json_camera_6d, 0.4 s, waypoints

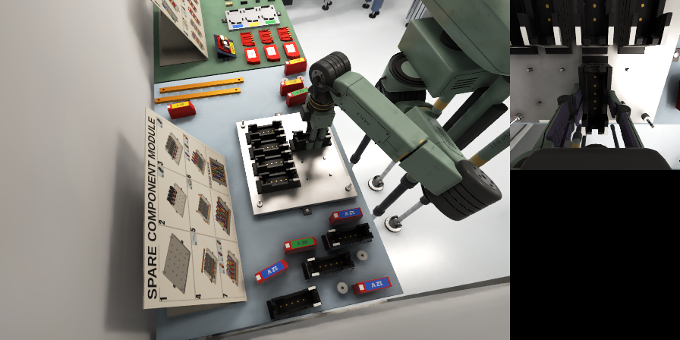R 171 -99 826, 2 49 87, -18 -85 49, 39. Base. Camera 1596, -2 -49 -87
{"arm": {"position": [0.171, -0.099, 0.826], "rotation": [-0.984, 0.164, -0.074, -0.180, -0.855, 0.487], "gripper": 0.039}, "base": [0.000, 0.000, 0.000]}

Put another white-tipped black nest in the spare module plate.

{"arm": {"position": [0.171, -0.095, 0.832], "rotation": [-0.984, 0.164, -0.074, -0.180, -0.855, 0.486], "gripper": 0.031}, "base": [0.000, 0.000, 0.000]}
